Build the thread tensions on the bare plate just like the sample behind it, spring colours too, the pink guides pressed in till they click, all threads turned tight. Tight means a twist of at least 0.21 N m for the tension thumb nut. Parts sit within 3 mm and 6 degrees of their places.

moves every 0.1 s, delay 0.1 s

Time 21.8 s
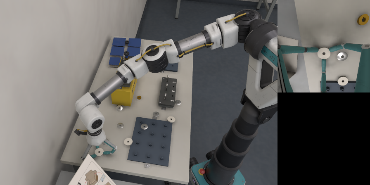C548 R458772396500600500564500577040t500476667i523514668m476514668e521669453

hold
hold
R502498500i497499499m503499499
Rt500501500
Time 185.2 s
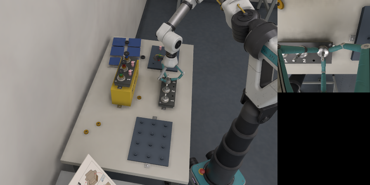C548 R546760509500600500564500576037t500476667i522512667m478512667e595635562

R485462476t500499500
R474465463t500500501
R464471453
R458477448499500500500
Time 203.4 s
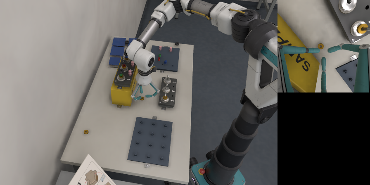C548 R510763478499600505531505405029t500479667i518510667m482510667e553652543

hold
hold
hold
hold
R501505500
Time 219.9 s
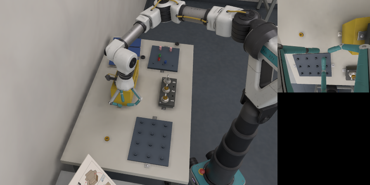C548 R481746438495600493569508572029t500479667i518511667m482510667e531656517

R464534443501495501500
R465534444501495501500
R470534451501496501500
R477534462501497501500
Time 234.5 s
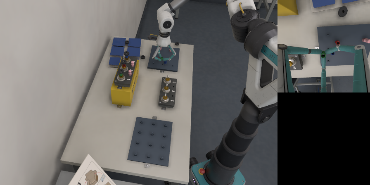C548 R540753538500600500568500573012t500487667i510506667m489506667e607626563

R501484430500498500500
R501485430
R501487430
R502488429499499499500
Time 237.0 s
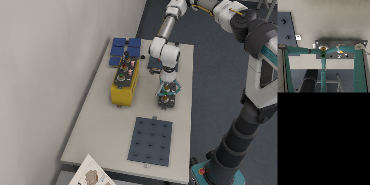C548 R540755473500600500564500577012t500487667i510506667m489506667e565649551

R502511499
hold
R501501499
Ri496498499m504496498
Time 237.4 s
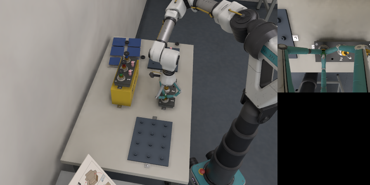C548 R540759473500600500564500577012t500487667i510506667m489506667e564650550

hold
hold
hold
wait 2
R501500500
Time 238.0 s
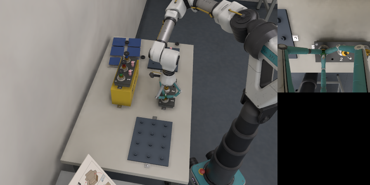C548 R540759473500600500564500577012t500487667i510506667m488506667e564650550

hold
hold
hold
Rt500502499i498499499m502499499
Rt500501500i500500501m501500500
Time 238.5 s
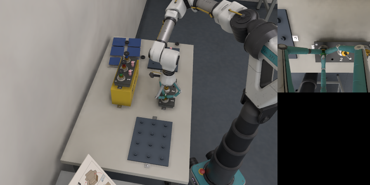C548 R540759473500600500564500577015t500486667i511506667m487506667e564650551

Rt500499500i501500500m499500500
Rt500498500i502501500m499501500
Rt500497500i502501500m498501500
Rt500497500i503502500m497501500
R502499499t500496500i506504500m496503500
Ri504503500
Rm497503501
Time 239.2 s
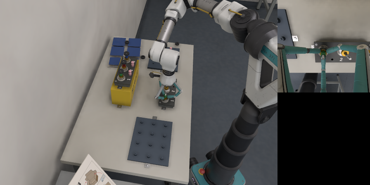C548 R540759473500600500564500577025t500481667i516509667m483509667e564650551

Rm500501500
R501491499
R501477500
R501466505
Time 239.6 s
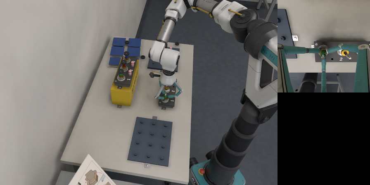C548 R540757473500600500564500577026t500481667i516510667m483510667e565649551

R501464515500499500500
R500471531500498500500
R499480548500497500500e550469524
R498488562500496500500e558468523
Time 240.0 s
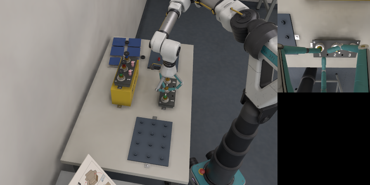C548 R540748481500600500563500578026t500481667i516510667m483510667e574642556

R498494569500495500500e561469520
R499498572500495500500e558471515
R498501572500495500500e552473511
R498503573500495500500e546478507
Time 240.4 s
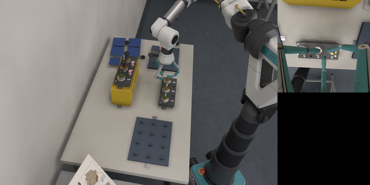C548 R539747504500600500558500581026t500481667i516510667m483510667e592633562

R498505572500495500500e540481505
R498507572500495500500e533486503
R498508572501495500500
R498510572501495501500
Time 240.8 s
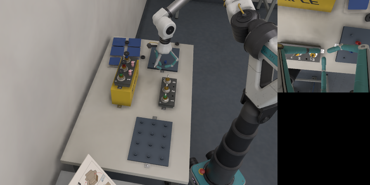C548 R538749527501600499554500584026t500481667i516510667m483510667e603627563

R498511571501495501500
R498513570500495501500
R498514568500495501500e505506501
R498518559e498510501
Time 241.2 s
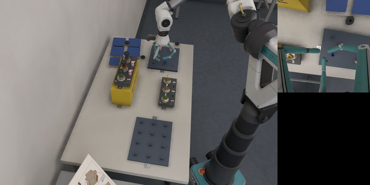C548 R537754552500600499549501587026t500481667i516510667m483510667e607626563

R499522543501497500500e491513501
R500521525e489512501
R500514511
R500506503
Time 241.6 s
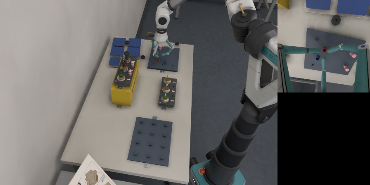C548 R537760561501600500547500588026t500481667i516510667m483510667e606629563

hold
hold
hold
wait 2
R500499498
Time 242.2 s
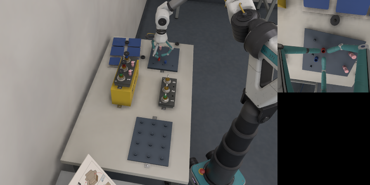C548 R537761561500600500547500588026t500481667i516510667m483510667e605629563

hold
hold
R501504497
R503510497
R503516497
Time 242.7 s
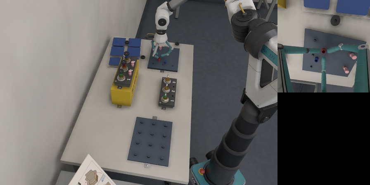C548 R537762561500600500547500588026t500481667i516510667m483510667e604629563

R502518498
R501516499
R501512499
R501507499
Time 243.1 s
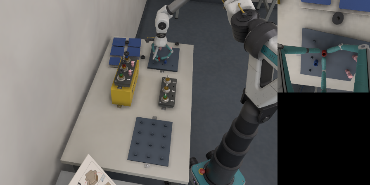C548 R537768561501600500547500588026t500481667i516510667m483510667e601631563

hold
hold
R501499498
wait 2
Rt500504500i496497500m504497500
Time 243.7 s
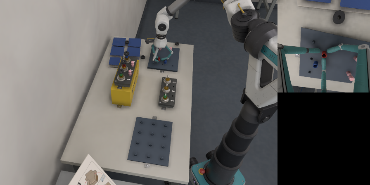C548 R537769561500600500547500588026t500481667i516510667m483510667e600632563

hold
Rt500504500i496497500m504498500
Rt500504500i496498500m504498500
Rt500504500i496498500m504498500
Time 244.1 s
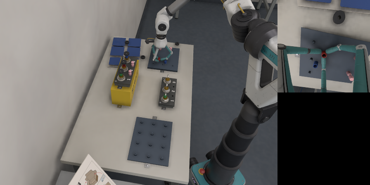C548 R537769561500600500547500588015t500486667i511506668m488507667e600632563

Rt500504500i495498500m504498500
Rt500501499i498499498m502499498
Rt500503497i495497496m505497496
R501495498
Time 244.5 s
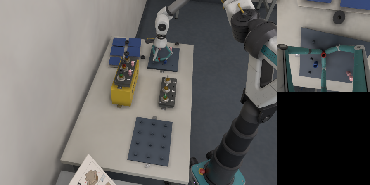C548 R537769561500600500547500588012t500487667i510506667m489506667e601632563

R501487498t500503498m504498498
R501478489500501500500i496498498
R503470475500502500500
R504468458500503500500e512490500
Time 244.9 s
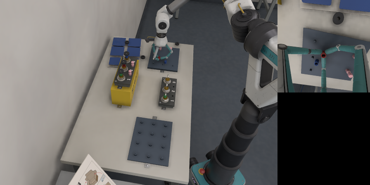C548 R538762557500600500548500588012t500488666i510506667m489506667e603629563

R506468444500505500500e511492500
R506470434500505500500
R507472430500506500500
R507475427500506500500
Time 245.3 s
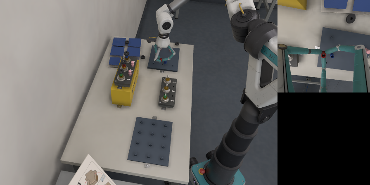C548 R539754540500600500552500585012t500488666i510506667m489506667e606626563

R507479426500506499500
R507482425500506499500e480510500
R507485425499506499500e475516499
R507487425499507500500
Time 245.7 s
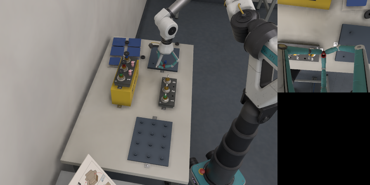C548 R541748513500600500558500581012t500488666i510506667m489506667e600628563

R507490426500507500500
R507496434500506500500
R506504447
R504509465499503499500
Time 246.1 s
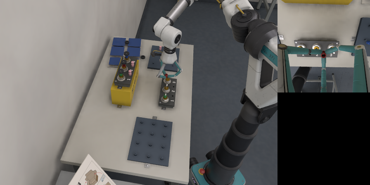C548 R543747494500600500563500578012t500488666i510506667m489506667e588635561

R503507481
hold
hold
hold
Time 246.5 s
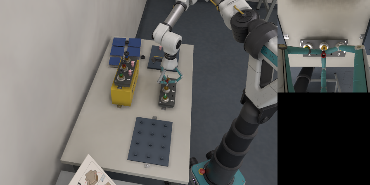C548 R543749490501600499564500577012t500488666i510506667m489506667e583637560

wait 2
R502499500501500501500
hold
R502499500
R502499500500500500500
hold
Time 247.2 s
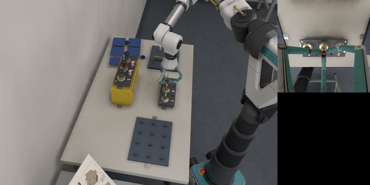C548 R543749491500600500564500577012t500488666i510506667m489506667e583637560

hold
R501499499
R501500499
R501504499
R502510499
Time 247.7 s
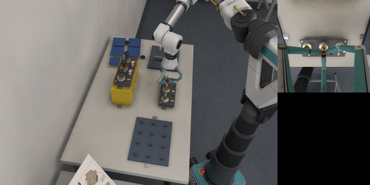C548 R543749491500600500564500577012t500488666i510506667m489506667e583637560

R502515499
R502519499
R501521499
R501522499
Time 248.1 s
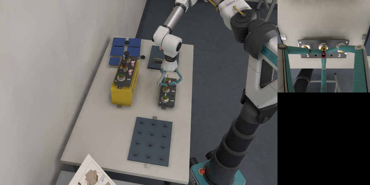C548 R543754491500600500564500577012t500488666i510506667m489506667e581639559

R501516499
Rt500502499i497497498
hold
hold
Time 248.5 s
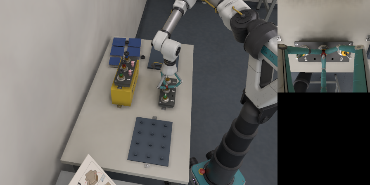C548 R543759491500600500564500577012t500488666i510505667m489506667e579640558

Rm503498499
Rt500501500i499499500m501499500
Rt500499500i500501500m499500500
Ri501501500m499501500
Rt500498500i502501500m498501500
Rt500497500i502501500m498502500
Rt500496500i503502500m497502500
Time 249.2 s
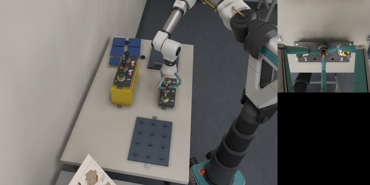C548 R543759491500600500564500577018t500484667i513507667m487508667e579640558

Ri504502500m497502500
Ri503502500
hold
R501497499t500499501
R501485500
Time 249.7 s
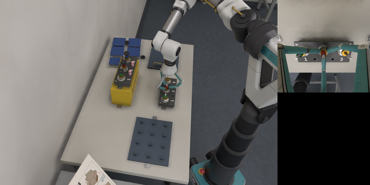C548 R543759491500600500564500577024t500482667i516509667m484509667e579640558

R501471501500499500500
R502464510500496500500
R503465521500491500500
R504476539500485500500e547476511
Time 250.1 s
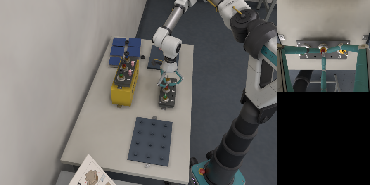C548 R543751492500600500562500578025t500481668i516509667m484509667e585636560

R505486554500479500500
R506495565500475500500
R506501570500473500500
R506504571500473500500e543477502
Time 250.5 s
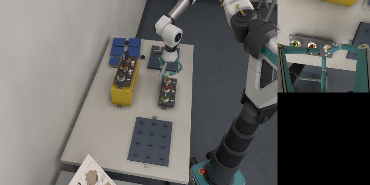C548 R544747509500600500544500590025t500481668i516509667m484509667e601627562

R505507571500473501500e536483500
R505510571500473501500e528488499
R505513570501473501500e520493499
R505517568501473500500e513498500
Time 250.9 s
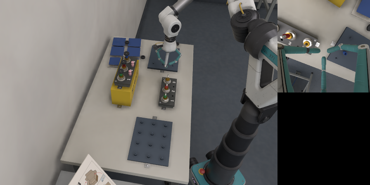C548 R546750532500600499516501599025t500481668i516509667m484509667e611622562

R505519563501475500500e508504501
R504524549500480500500
R503525533500487501500
R502520516
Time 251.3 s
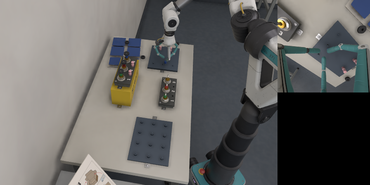C548 R548757551501600499490501600025t500481668i516509667m484509667e612624563

R501511506501497501500
hold
R501500499501499500500
hold
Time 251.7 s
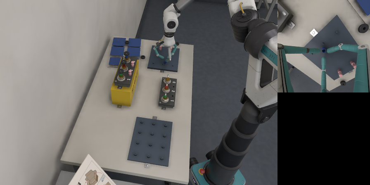C548 R548761554500600500486500599025t500481668i516509667m484509667e611625563

R500499499
hold
R500502499
R499507499
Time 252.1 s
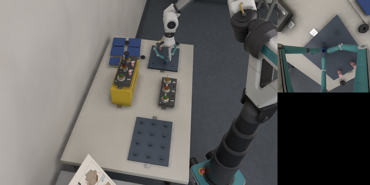C548 R548761554500600500486500599025t500481668i516509667m484509667e611625563

R499513499
R499517499
R500517499
R500514499
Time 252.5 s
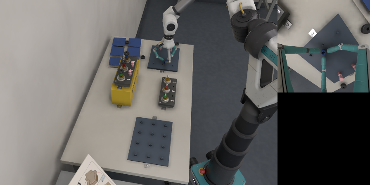C548 R547766554500600500486500599025t500481668i516509667m484509667e607627563

R501509499
hold
R501501498
hold
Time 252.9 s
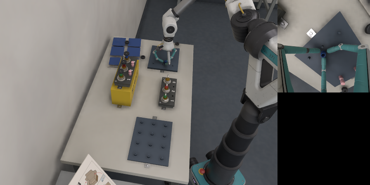C548 R547769554500600500486500599025t500481668i516509667m484509667e606628563

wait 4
R500498498
hold
hold
R500499498
hold
hold
Rt500505500i496498500m504498500
hold
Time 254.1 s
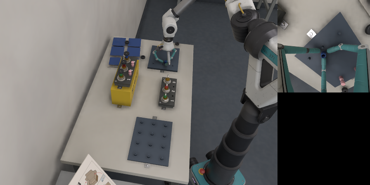C548 R547769554500600500486500599020t500484668i514508667m486508667e606628563

Rt500505500i496498500m504498500
Rt500505500i496498500m504497500
Rt500505500i496498500
Rt500501500i499500500m500499500
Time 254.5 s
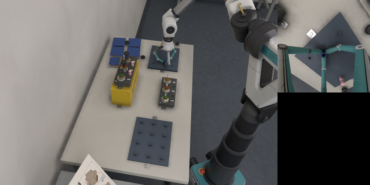C548 R547769554500600500486500599012t500488668i511507668m489507668e606628563

Rt500502498i497498498m503498498
Rt500503497i496497497m505497497
R501494498t500504497
R501487497500501500500t500504498i495497498
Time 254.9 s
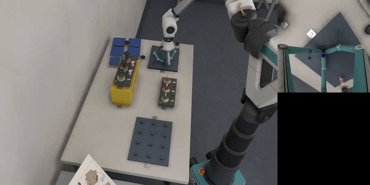C548 R547768554500600500486500599012t500489667i511506667m489506667e606628563

R501477489500505500500e512495500
R500468476500512500500
R500463459500521500500
R500462445500528500500
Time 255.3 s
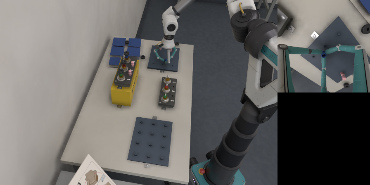C548 R547760548500600500496500600011t500489667i510506667m489506667e610625563

R500466435500533499500e497495499
R500469431500536499500e493501500
R500474429500537499500e486508501
R499478428500538500500e479511501
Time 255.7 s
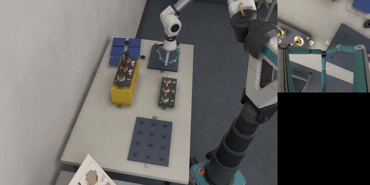C548 R547750528500600500532500595011t500489667i510506667m489506667e609623562

R500486435500534500500e474516500
R500497448500528500500
R500504465499519499500
R500505481
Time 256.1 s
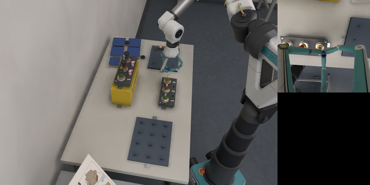C548 R546748509500600500563500578011t500489667i510506667m489506667e601628563

hold
R501501497500501500500
hold
hold
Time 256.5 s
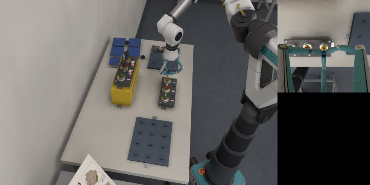C548 R546749508500600500564500577011t500489667i510506667m489506667e599629562

hold
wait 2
Rt500503499i495497497m506498497
hold
hold
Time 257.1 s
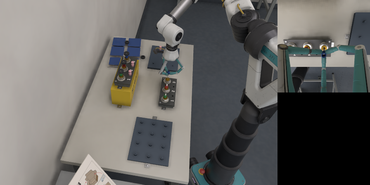C548 R546749508500600500564500577011t500488667i510506667m490507667e599629562

R502504500
R502509501
R502515500
R501519500
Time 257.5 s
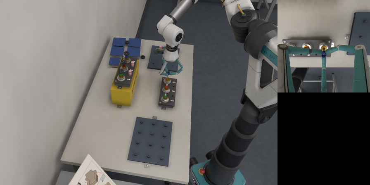C548 R547752509501600500564500577011t500488667i510506667m490507667e597630562

R501521499
R501521499
R502516499
hold
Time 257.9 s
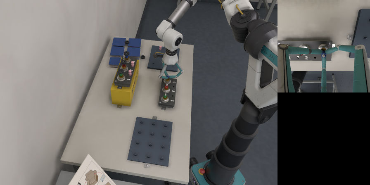C548 R547759509501600500564500577011t500488667i510506667m490507667e593632562

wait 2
Rt500503499i496498498m503498498
Rt500501500i499499500m501499500
Rt500499500i501500500m499500500
Rt500498500i501501500m499501500
Rt500497500i501501500m499501500
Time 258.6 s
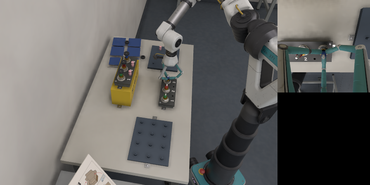C548 R547759509500600500564500577014t500487667i512507667m488507667e593632562

Rt500497500i502501500m498501500
Rt500495500i504502500m496502500
Rt500496500i504502500
hold
